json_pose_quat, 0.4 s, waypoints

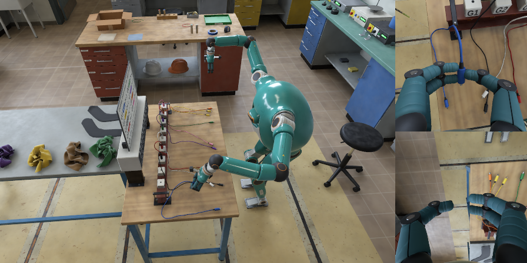R 394 -493 259, 1 0 -100, 1 100 0, 24, tips 0 -21 129, 12 20 130, -12 20 131. L 589 465 162, 48 -9 -87, -19 -98 0, 7, tips 0 13 128, 12 -12 130, -12 -12 130. Base. Camera 613 1219 1300, -5 -71 -70, -100 8 -1
{"right": {"position": [0.394, -0.493, 0.259], "rotation": [0.005, 0.004, 1.000, 0.001], "gripper": 0.024, "thumb": [0.000, -0.021, 0.129], "index": [0.012, 0.020, 0.130], "middle": [-0.012, 0.020, 0.131]}, "left": {"position": [0.589, 0.465, 0.162], "rotation": [0.024, 0.963, -0.091, 0.252], "gripper": 0.007, "thumb": [0.000, 0.013, 0.128], "index": [0.012, -0.012, 0.130], "middle": [-0.012, -0.012, 0.130]}, "base": [0.000, 0.000, 0.000]}

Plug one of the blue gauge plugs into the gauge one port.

{"right": {"thumb": [0.000, -0.022, 0.130], "index": [0.012, 0.021, 0.130], "middle": [-0.012, 0.021, 0.131]}, "left": {"position": [0.663, 0.447, 0.188], "rotation": [0.069, 0.871, -0.151, 0.462], "gripper": 0.000, "thumb": [0.000, -0.005, 0.116], "index": [0.012, 0.005, 0.120], "middle": [-0.012, 0.005, 0.121]}}
